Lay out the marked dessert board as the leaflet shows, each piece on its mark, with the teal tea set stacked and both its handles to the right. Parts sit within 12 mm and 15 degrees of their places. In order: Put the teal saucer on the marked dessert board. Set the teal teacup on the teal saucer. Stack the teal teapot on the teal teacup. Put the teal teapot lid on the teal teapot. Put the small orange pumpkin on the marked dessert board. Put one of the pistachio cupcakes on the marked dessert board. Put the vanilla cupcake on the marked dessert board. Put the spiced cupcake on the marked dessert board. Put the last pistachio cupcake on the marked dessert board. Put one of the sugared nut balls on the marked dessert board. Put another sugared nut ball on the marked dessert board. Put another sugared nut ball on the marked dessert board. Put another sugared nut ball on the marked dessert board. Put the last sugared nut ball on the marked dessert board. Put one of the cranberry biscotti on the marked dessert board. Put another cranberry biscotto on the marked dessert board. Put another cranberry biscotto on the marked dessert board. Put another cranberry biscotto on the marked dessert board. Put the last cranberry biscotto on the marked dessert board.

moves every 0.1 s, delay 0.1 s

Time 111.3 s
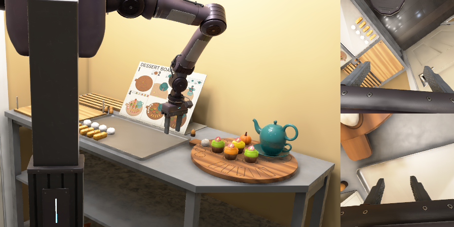C517 R512653690494600506425500434052e540531639 L350523709500600500401500483110e332455634

R452497517503507502500
R451498515503507502500
R452498516503507502500
R452498516503507501500
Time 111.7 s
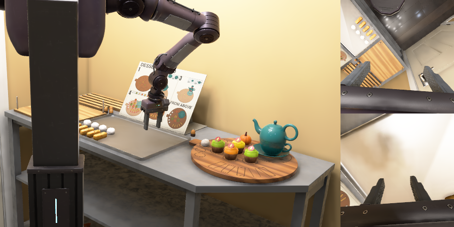C517 R488652698492599512417500444052e536538646 L350523709500600500401500483110e332455634

R451498517503507501500
R451499516503507502500
R452499515503507502500
R453499516503507501500
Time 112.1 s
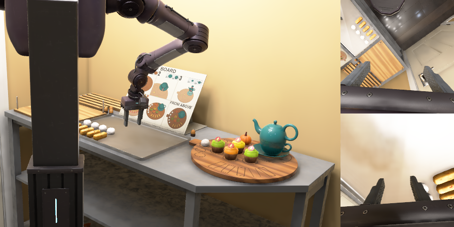C517 R466652705491598517412500453052e527549653 L350523709500600500401500483110e332455634

R456500515503506501500e471518520
R464504511503505501500e475514517
R476507507502503500500
R488505503
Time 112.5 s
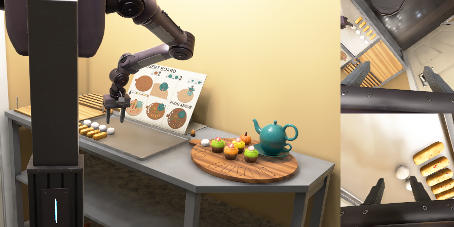C517 R447653711491597522408500462052e515557661 L349523709500600500401500483110e332455634

hold
hold
hold
hold
